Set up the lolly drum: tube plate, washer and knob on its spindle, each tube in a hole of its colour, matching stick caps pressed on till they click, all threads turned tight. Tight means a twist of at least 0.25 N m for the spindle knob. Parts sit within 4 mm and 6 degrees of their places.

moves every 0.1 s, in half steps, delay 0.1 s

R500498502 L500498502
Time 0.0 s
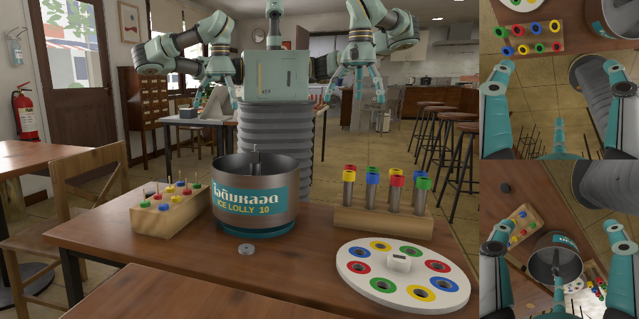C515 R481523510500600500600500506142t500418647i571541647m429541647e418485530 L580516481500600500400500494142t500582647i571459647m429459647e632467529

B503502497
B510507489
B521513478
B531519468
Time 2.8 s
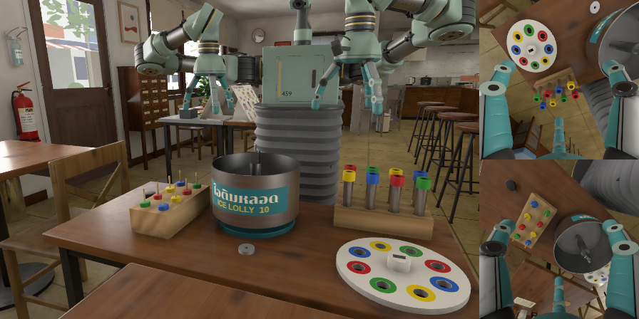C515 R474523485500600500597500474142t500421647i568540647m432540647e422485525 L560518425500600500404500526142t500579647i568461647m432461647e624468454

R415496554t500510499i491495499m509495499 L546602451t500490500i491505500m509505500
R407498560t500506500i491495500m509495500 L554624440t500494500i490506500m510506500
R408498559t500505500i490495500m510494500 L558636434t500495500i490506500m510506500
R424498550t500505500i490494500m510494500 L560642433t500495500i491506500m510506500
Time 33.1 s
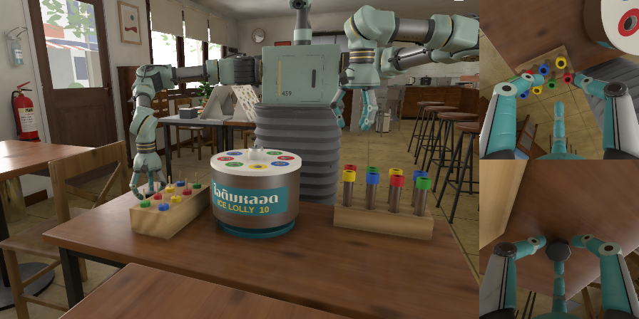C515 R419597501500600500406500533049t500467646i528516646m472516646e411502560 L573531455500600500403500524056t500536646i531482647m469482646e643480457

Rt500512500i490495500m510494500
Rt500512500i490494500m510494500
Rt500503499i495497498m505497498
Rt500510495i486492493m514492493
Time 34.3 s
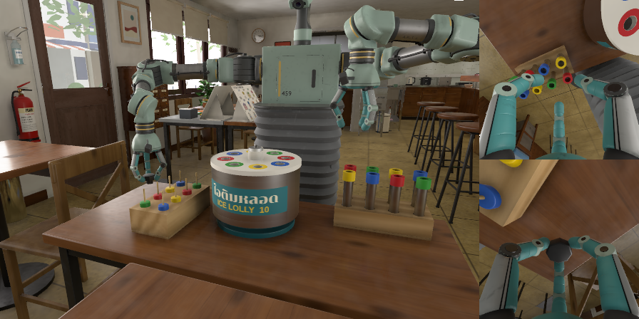C515 R420578500500600500401500513035t500475646i522513646m478513646e410497565 L573531456500600500403500524056t500536646i531482647m469482646e643480457

R549332482500432500500
R565338475502432499500e504444465
R584348468502430499500e508434441
R604364459503430501500
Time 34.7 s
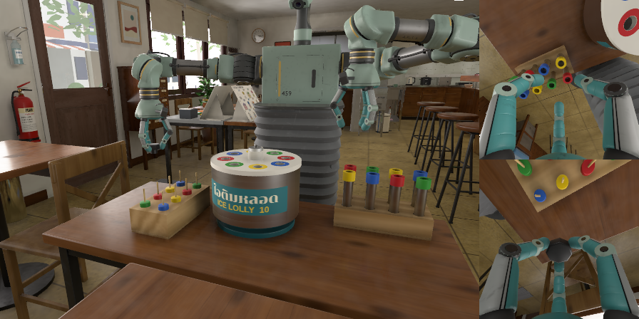C515 R428552497500600500403500475035t500475646i522513646m478513646e410490566 L573531455500600500403500524056t500536646i531482647m469482646e643480457

R623386451501430502500
R639412443501432502500
R652438437500432500500
R660462436502432499500
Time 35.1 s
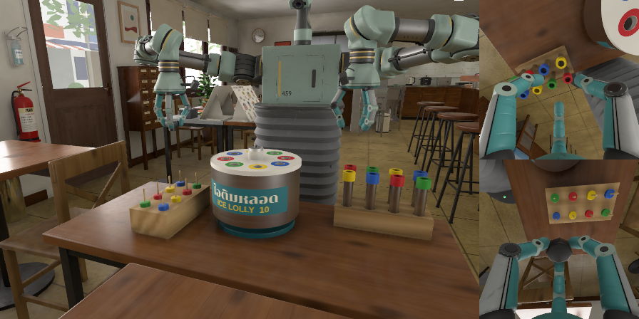C515 R447534488499600500421499439035t500475646i522513646m478513646e413478552 L574531455500600500403500524056t500536646i531482647m469482646e643480457

R662480435501432497500
R663490434499432498500
R663496434499432498500
R663502434499432498500
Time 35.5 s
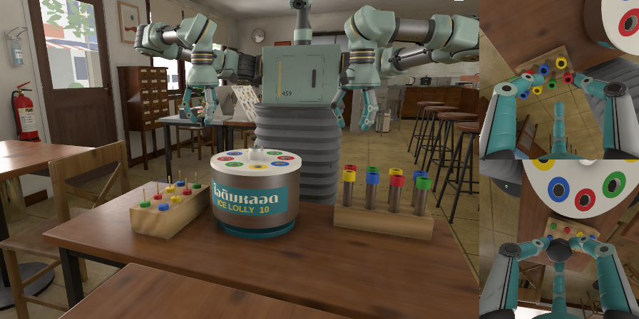C515 R473530477499600500450500414035t500475646i522513646m478513646e422471529 L574531455500600500403500524056t500536646i531482647m469482646e643480457

R660504436499434498500
R645508442499440498500
R622510453499448498500
R586516467499462498500
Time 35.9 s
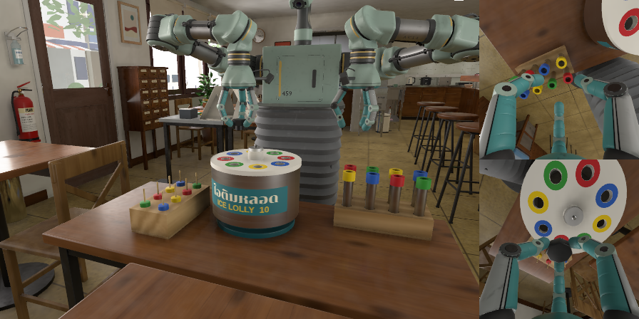C515 R499531466499600500484500401035t500475646i522513646m478513646e439468507 L574531455500600500403500524056t500536646i531482647m469482646e643480457

R550522484499478498500
R522526494
R506530499
R501526502500498500500
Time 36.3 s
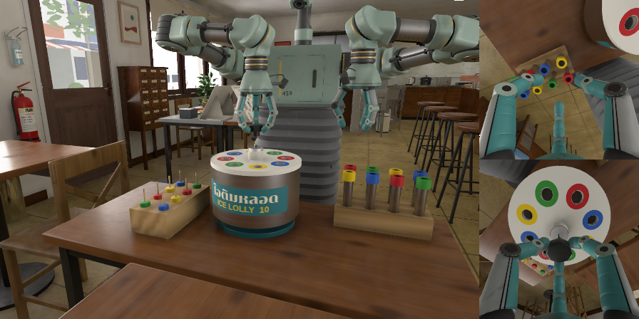C515 R508535463500600500497500400035t500475646i522513646m478513646e447469499 L574531455500600500403500524056t500536646i531482647m469482646e643480457

hold
hold
hold
hold
R499498503
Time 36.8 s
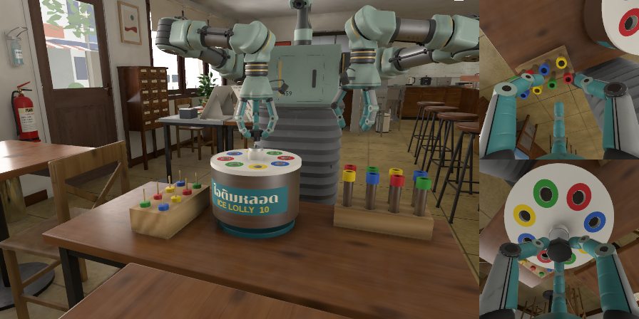C515 R508538463500600501498501400035t500475646i522513646m478513646e448471498 L574531455500600500403500524056t500536646i531482647m469482646e643480457

hold
R497500503i478486487m522486487
hold
R497500503
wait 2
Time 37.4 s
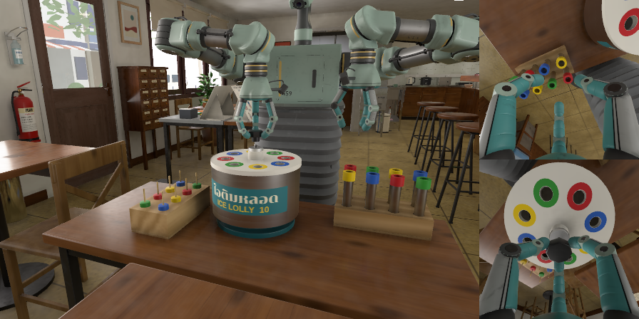C515 R507539463500600501498501400035t500474646i522512646m478513646e447472498 L574531455500600500403500524056t500536646i531482647m469482646e643480457

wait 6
R499498503
R499502503
R499506503
R499508503
R499508503
R501508502
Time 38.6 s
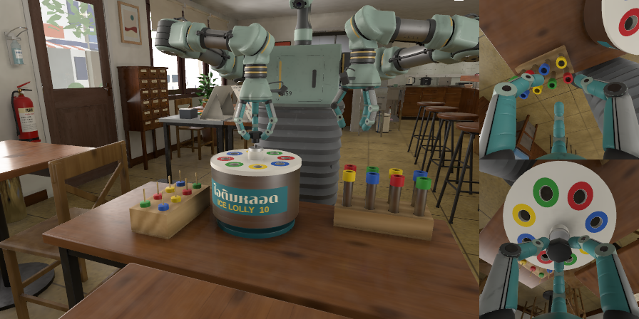C515 R507540463500600501498501400035t500474646i522512646m478513646e447472498 L574531455500600500403500524056t500536646i531482647m469482646e643480457

R501508502
R501508502
R499510503
R499510503
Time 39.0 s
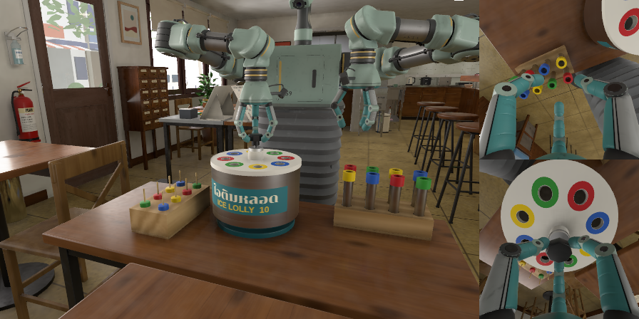C515 R507541463500600501498501400035t500474646i522512646m478513646e447473498 L574531455500600500403500524056t500536646i531482647m469482646e643480457

R499508503
R499496503
hold
hold
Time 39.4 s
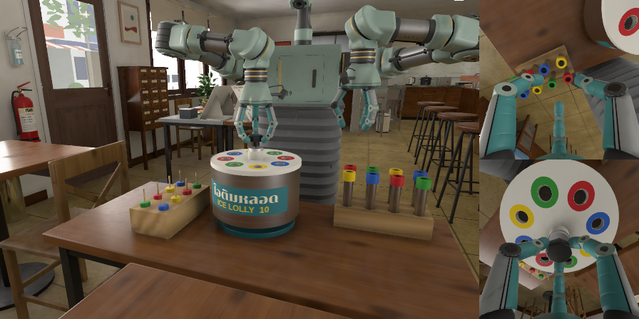C515 R507542463500600500498500400035t500474646i522512646m478513646e447474497 L574531455500600500403500524056t500536646i531482647m469482646e643480457

hold
hold
hold
R500498504498546501500
R500498504498594501500
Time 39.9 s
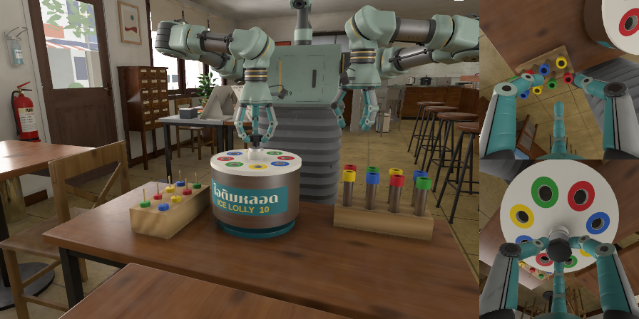C515 R507542463500600501498501400035t500474646i522512646m478512646e447473497 L574531455500600500403500524056t500536646i531482647m469482646e643480457

R500498504498630501500
R500498504499642498500
R502498505500646500500
R502498505500648500500
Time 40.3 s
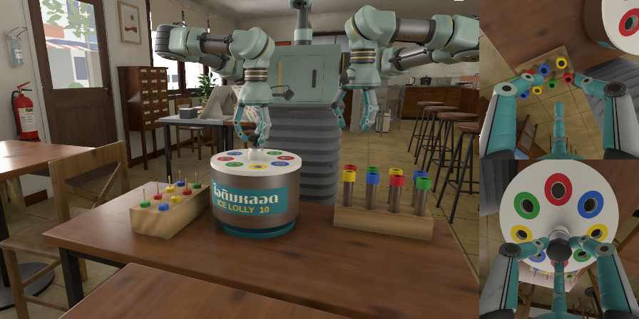C515 R507542463500600500442500419035t500474646i523512646m478513646e447476497 L574531455500600500403500524056t500536646i531482647m469482646e643480457

R504498505500648500500e499534494
R503498503500648500500m521485488
R503498503500648500500
R503498503500648500500
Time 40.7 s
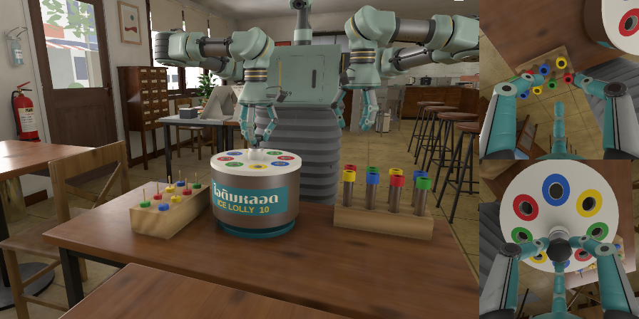C515 R507542463500600500401500489035t500475646i523512646m478513646e446481497 L574531455500600500403500524056t500536646i531482647m469482646e643480457

R503498503500648500500e503540492
R505498502500648500500
R505498502500648500500
R504498500500648500500
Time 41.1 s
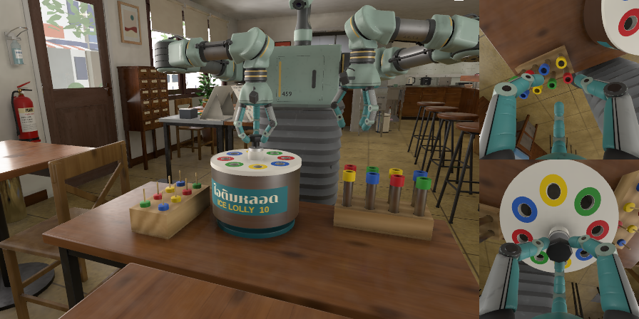C515 R508542463500600500425500566035t500475646i523512646m478513646e446487496 L574531455500600500403500524056t500536646i531482647m469482646e643480457

R504498500500648500500e507542492 Le499502498
R504498500500648500500m520484488
R502498499500648500500
R502498499500648500500
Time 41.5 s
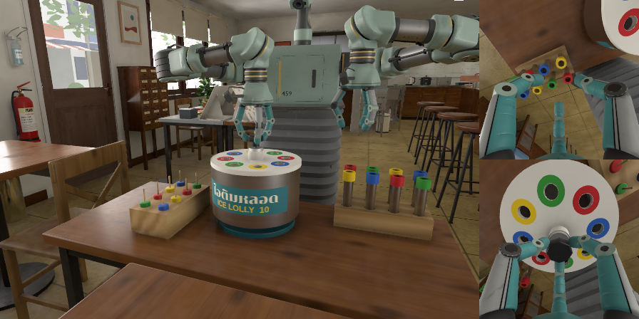C515 R508542463500600500499500600035t500475646i523512646m479513646e446493495 L574531455500600500403500524056t500536646i531482647m469482646e643480457

R502498499500648500500e514544492
R502498499500648500500
R502498499500648500500e505524498
R500498500500648500500e504508498
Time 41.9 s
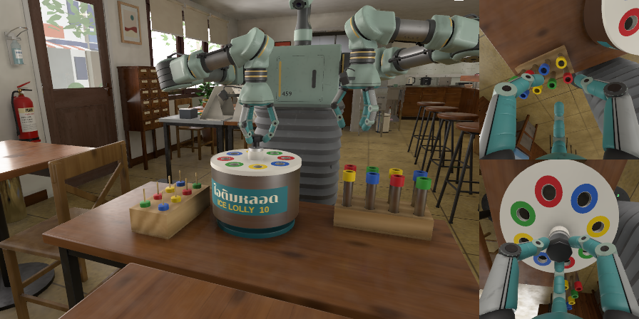C515 R508542463500600500574500567035t500474646i523512646m478513646e447500494 L574531455500600500403500524056t500536646i531482647m469482646e643481457

R500498500500648500500i476488488m520484488e502500499
R500498500500648500500e498502501
R500498500500648500500
R498498501500648500500
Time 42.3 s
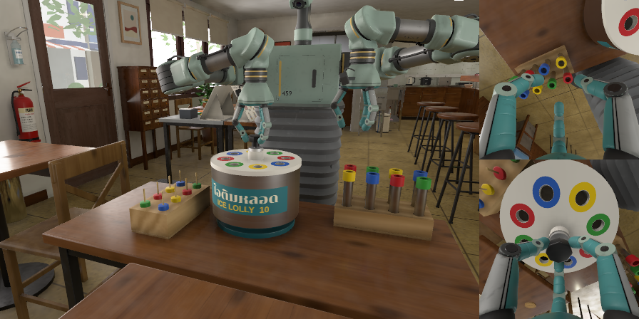C515 R507542463500600500600500490035t500474646i523512646m478513646e448501494 L574531455500600500403500524056t500536646i531482647m469482646e643480457

R498498501498648501500
R499498503498640501500
R499498503498602501500
hold
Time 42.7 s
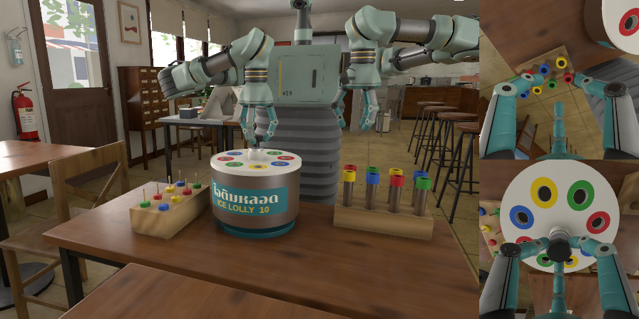C515 R507542463500600500560500420035t500474646i523512646m478512646e449505494 L574531455500600500403500524056t500536646i531482647m469482646e643480457

R499498503499522498500
hold
hold
hold
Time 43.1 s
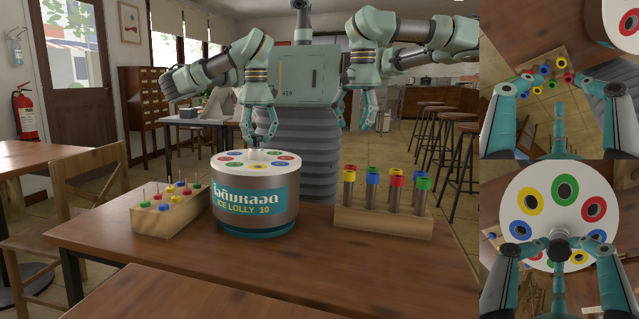C515 R507542463500600500539500408035t500474646i522513646m478512646e449507494 L574531455500600500403500524056t500536646i531482647m469482646e643480457

Rt500509496i488493495m511492495
Rt500499500i499500500m501500500
Rt500499500i501501500m499501500
Rt500498500i502501500m498501500
Rt500498500i502501500m498501500
Rt500498500m498501500
Ri501501500
hold
R501498502500474500500t500499500i501501500m499501500
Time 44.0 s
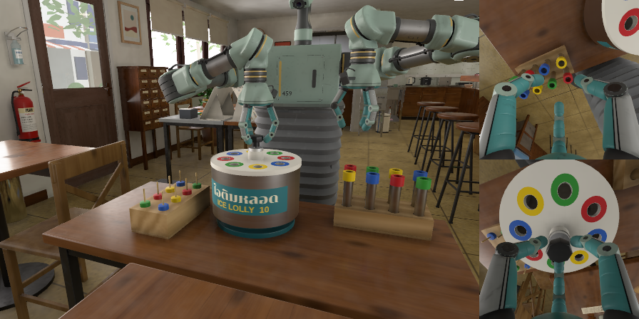C515 R507542463500600500539500408043t500470646i526514646m474515646e449507494 L574531455500600500403500524056t500536646i531482647m469482646e643480457

R501498502500430500500i501501500m499501500
R501496502500388500500t500499500i501501500m499501500
R501496502500364500500
R499496503500356500500
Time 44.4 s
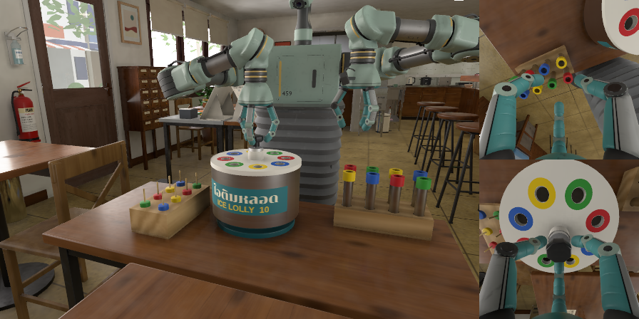C515 R507542463500600500572500430046t500469646i527515646m473515646e449505494 L574531455500600500403500524056t500536646i531482647m469482646e643480457

R501496502500354500500
R501496502500352500500
R502498504500352500500t500499500
R502498504500352500500
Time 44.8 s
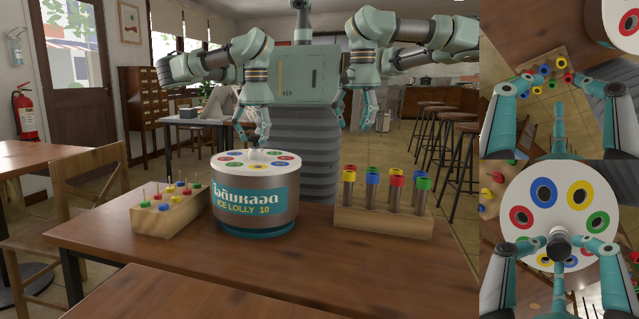C515 R508542463500600500600500506046t500469646i527516646m473516646e447497495 L574531455500600500403500524056t500536646i531482647m469482646e643480457

R499498503499352498500e495468504
R499496503499352498500
R499496503500352500500
R499496503500352500500
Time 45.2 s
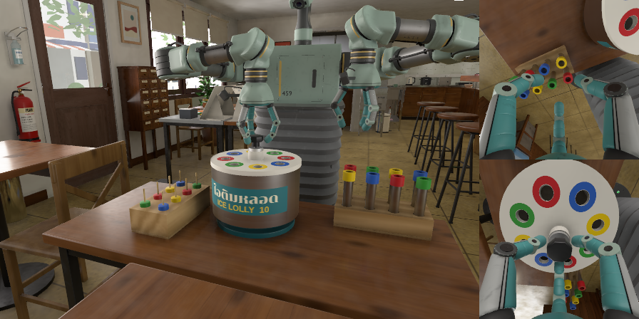C515 R508542463500600500562500578047t500468646i527516646m473516646e446491495 L574531455500600500403500524056t500536646i531482647m469482646e643480457

R501496502500352500500
R501496502500352500500
R501496502500352500500
R499496503499352498500
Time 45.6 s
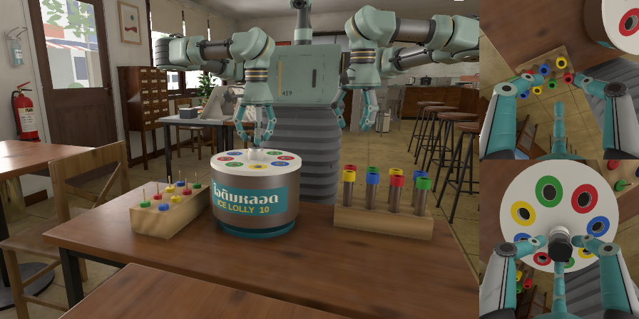C515 R508542463500600500483500599047t500468646i527516646m473516646e446484496 L574531455500600500403500524056t500536646i531482647m469482646e643480457

R499498503499352498500
R499498503500352500500
R499498503500352500500e503476503
R500496504500350500500
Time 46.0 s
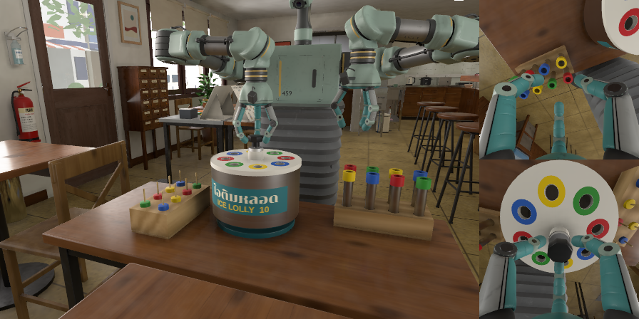C515 R508542463500600500415500553047t500468646i527516646m473516646e446479497 L574531455500600500403500524056t500536646i531482647m469482646e643480457

R499496503500350500500
R499496503500352500500
R501496502500352500500
R501498502500352500500
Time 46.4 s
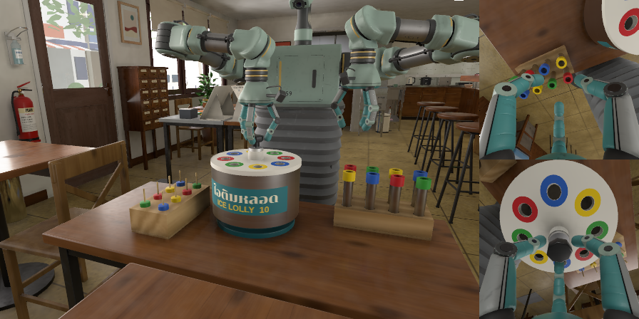C515 R508542463499600500404500472047t500468646i527516646m473516646e447474497 L574531455500600500403500524056t500536646i531482647m469482646e643480457

R499498503500352500500
R499498503500376500500
R499498503500422500500
hold
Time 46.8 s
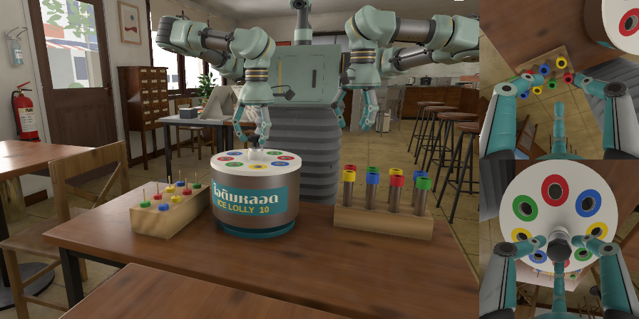C515 R508542463499600500451500413047t500468646i527516646m473516646e448470498 L574531455500600500403500524056t500536646i531482647m469482646e643480457

R499498503500488500500
hold
hold
hold
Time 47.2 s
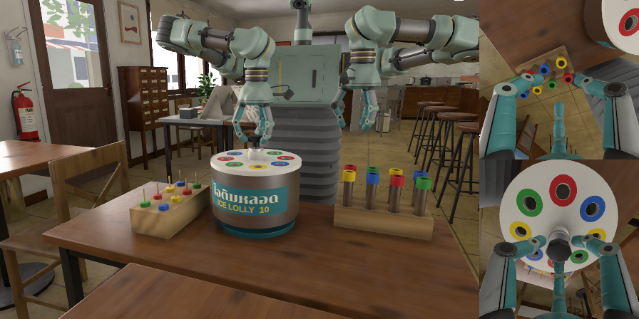C515 R508542463499600500460500408047t500468646i527516646m473516646e448470498 L574531455500600500403500524056t500536646i531482647m469482646e643480457

Rt500503500i497498500m503498500
Rt500504500i496497500m504498500
Rm504498500
Rt500504500i496498500m504498500
Rt500504500m499500500
Rt500502500i496498499m504498499
Rt500509496i487492494m514492494
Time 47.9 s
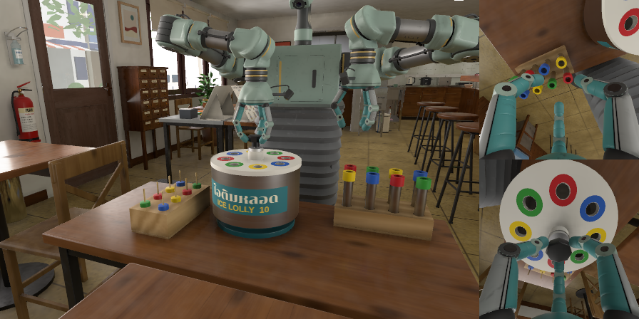C515 R508542463499600500460500408038t500473647i523513647m476514647e448470498 L574531455500600500403500524056t500536646i531482647m469482646e643480457

R501498502t500513494i482490491m519489491
R501498502500508500500
R501496502499546498500m517490492
R501496502499590498500
R501496502499624498500
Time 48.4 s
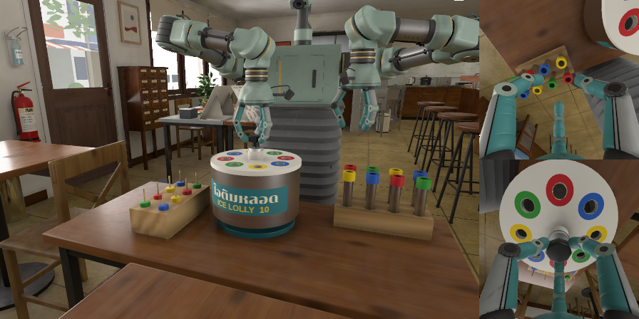C515 R508542463500600500448500414036t500474646i522512646m477513646e448470498 L574531455500600500403500524056t500536646i531482647m469482646e643480457

R502496504500640500500e495532494
R502496504500646500500t500513495i481490491m519488491
R502496504500648500500t500515494i479489489m521487489
R502496504500648500500t500517493i477487487m523485487
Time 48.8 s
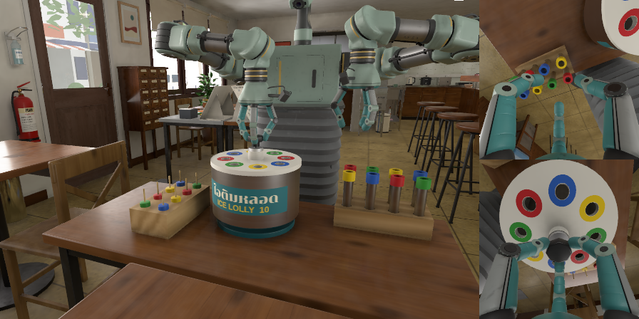C515 R508542463500600500403500475035t500474646i522512646m478514646e447474497 L574531455500600500403500524056t500536646i531482647m469482646e643480457

R502496504500646500500
R502496504500646500500i476488487
R502496504500646500500
R503496503500648500500
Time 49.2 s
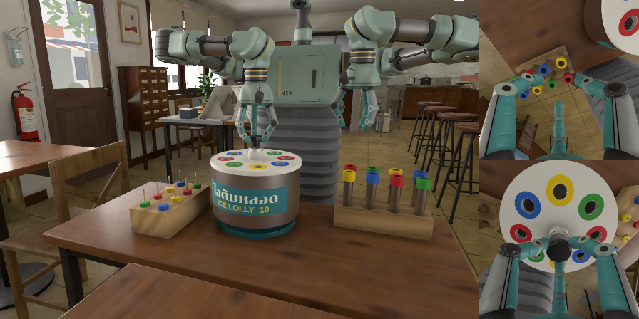C515 R507542463500600500416500555035t500475646i522512646m478514646e446478497 L574531455500600500403500524056t500536646i531482647m469482646e643480457

R503496503498648501500
R503496503498648501500
R503498503500646500500
R503496503500646500500
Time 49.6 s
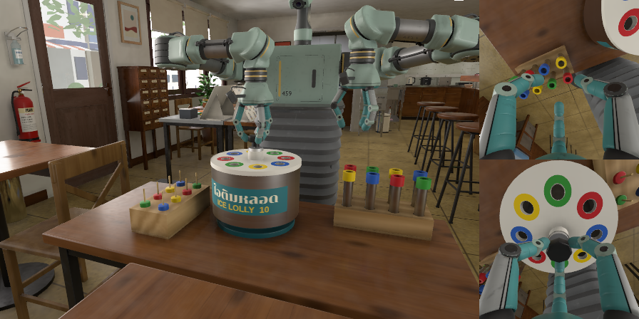C515 R507542463500600500485500599035t500475646i522512646m478514646e446483496 L574531455500600500403500524056t500536646i531482647m469482646e643480457

R503496503500646500500
R503496501500648500500
R503496501500648500500e504544494
R503496501500648500500
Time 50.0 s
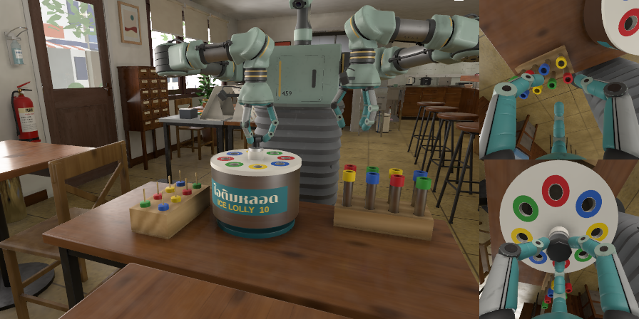C515 R507542463500600500563500578035t500475646i522512646m478514646e446488496 L574531455500600500403500524056t500536646i531482647m469482646e643480457

R503496501500646500500
R503496501500646500500
R503498501500646500500i475490487
R503498501500648500500
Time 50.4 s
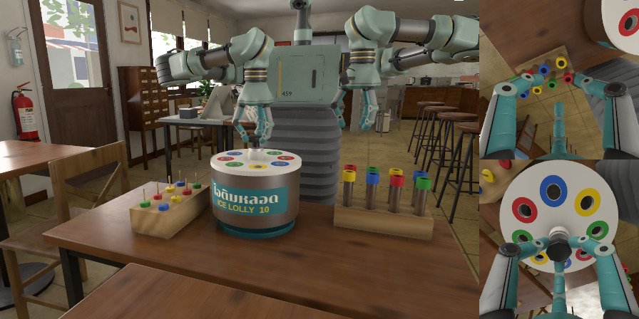C515 R508542463500600500600500506035t500474646i522512646m478513646e447495495 L574531455500600500403500524056t500536646i531482647m469482646e643480457

R503496501500648500500
R503496501500648500500
R503498501500638500500
R501498502500600500500
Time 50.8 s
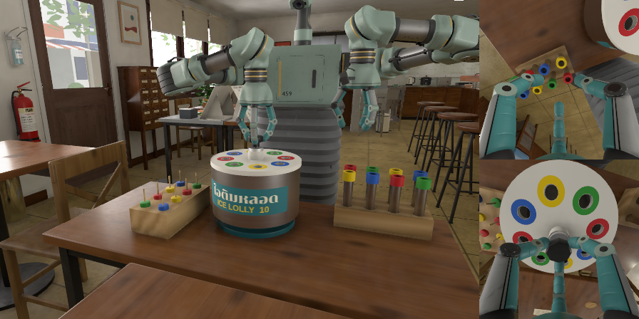C515 R508542463500600500572500430035t500474646i522512646m478513646e448502494 L574531455500600500403500524056t500536646i531482647m469482646e643480457

R501496502500556500500
hold
Rt500512495i482494492m516489492
Rt500513494i480492491m518488491
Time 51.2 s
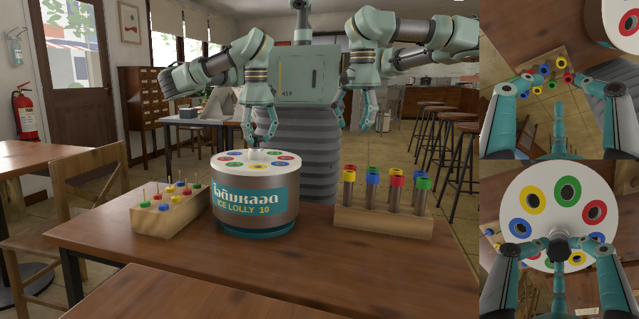C515 R508542463500600500544500410035t500474646i521512646m478513646e449505494 L574531455500600500403500524056t500536646i531482647m469482646e643480457

Rt500515493i478491489m520487489
Rt500508497i489495495m511493495
Rt500501500i501500500m501500500
Rt500499500i501501500m499501500
Rt500498500i502502500m498502500
Rt500498500i502502500m498502500
Rt500498500i502501500
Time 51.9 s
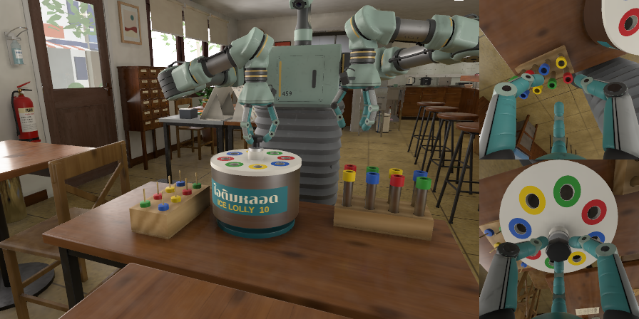C515 R508542463500600500544500410040t500471646i523513646m475514646e449505494 L574531455500600500403500524056t500536646i531482647m469482646e643480457

hold
Ri502501500
R499498503498474501500m499500500e502502499
R499498503498430501500t500499500i502501500
R499498503500388500500
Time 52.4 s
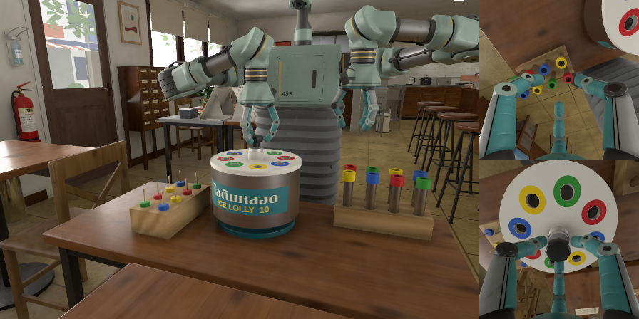C515 R508542463500600500547500412044t500470646i526515646m474515646e449505494 L574531455500600500403500524056t500536646i531482647m469482646e643480457

R499498503500364500500i501501500m499501500
R501498502500356500500
R501498502500352500500
R501498502500352500500
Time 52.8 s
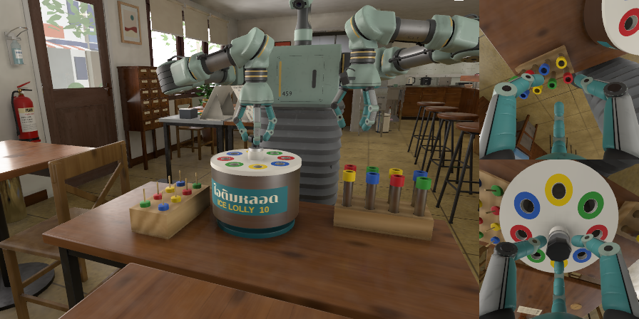C515 R508542463500600500592500461047t500469646i527516646m473516646e448500494 L574531455500600500403500524056t500536646i531482647m469482646e643480457

R499496503500352500500
R499496503500352500500
R499496503500352500500
R499498503500350500500
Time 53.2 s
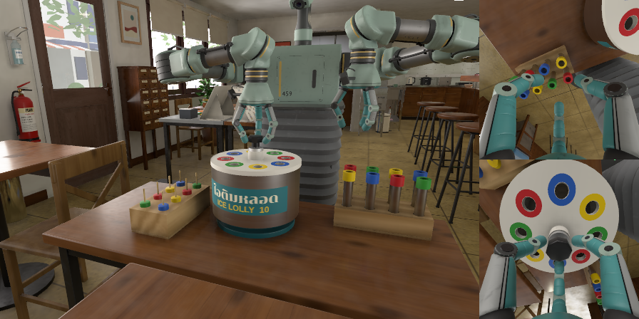C515 R508542463500600500590500543047t500469646i527516646m473516646e446492495 L574531455500600500403500524056t500536646i531482647m469482646e643480457

R499498503500350500500
R499498503500352500500e501474502
R500496504500352500500
R501496502499352498500
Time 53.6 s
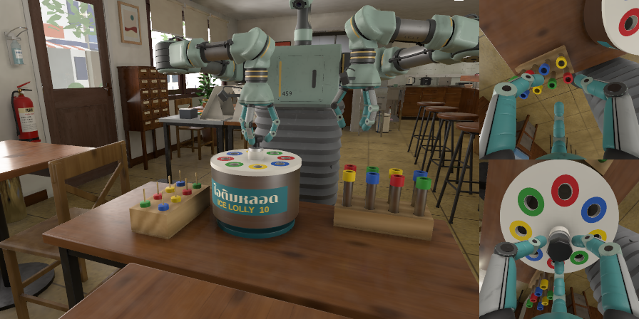C515 R508542463499600500528500596047t500469646i527516646m473516646e446486496 L574531455500600500403500524056t500536646i531482647m469482646e643480457

R501498502500350500500
R501498502500350500500
R499498503500350500500
R499496503500352500500
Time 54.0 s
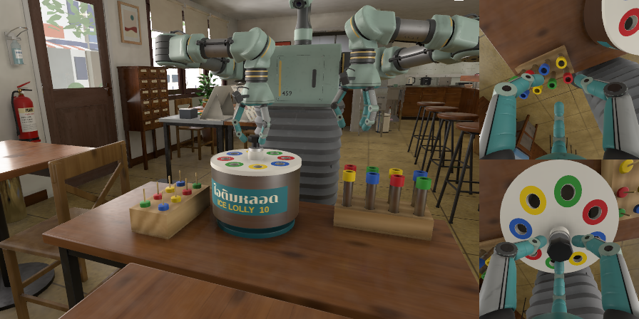C515 R508542463500600500447500585047t500469646i527516646m473516646e446481496 L574531455500600500403500524056t500536646i531482647m469482646e643480457

R499496503500352500500
R499498503500352500500
R499498503500352500500
R499498503500350500500
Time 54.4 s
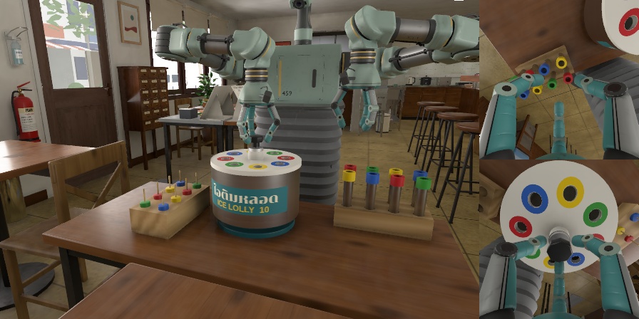C515 R508542463500600500401500516047t500469646i527516646m473516646e447476497 L574531455500600500403500524056t500536646i531482647m469482646e643480457

R499496503500350500500
R501496502500350500500
R499496503500352500500
R501498502500376500500
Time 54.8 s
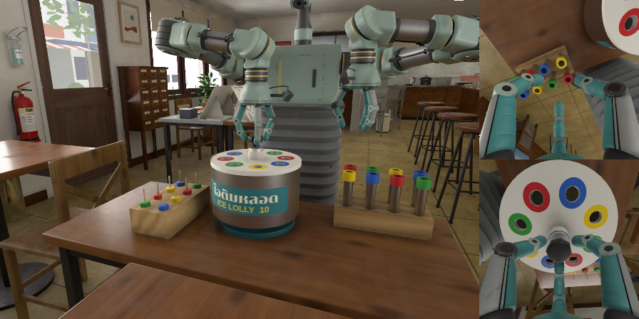C515 R508542463500600500422500437047t500469646i527516646m473516646e448471498 L574531455500600500403500524056t500536646i531482647m469482646e643480457

R499498503500422500500
hold
hold
hold
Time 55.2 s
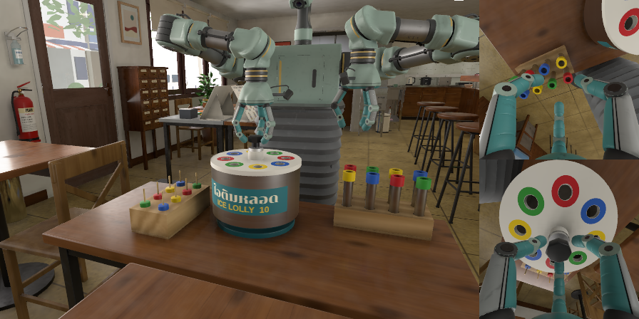C515 R508542463500600500466500406047t500469646i527516646m473516646e448469498 L574531455500600500403500524056t500536646i531482647m469482646e643480457

hold
Rt500503500i497498500m503498500
Rt500504500i496498500m504497500
hold
Rt500504500i496498500m504498500
